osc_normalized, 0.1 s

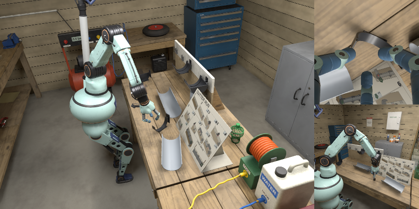R 254 -396 130, 26 13 -96, 85 43 29, 37, tips 0 -26 146, 23 13 147, -23 14 147. Base. Camera 27 -1544 1068, 18 79 -58, 96 -27 -6

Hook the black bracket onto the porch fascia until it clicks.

[-0.024, -0.033, -0.015, -0.005, -0.001, 0.009, 0.48, 0.000, 0.000, 0.000, 0.000, 0.000, 0.000, 0.000, 0.000, 0.000, 0.000, 0.000, 0.000]
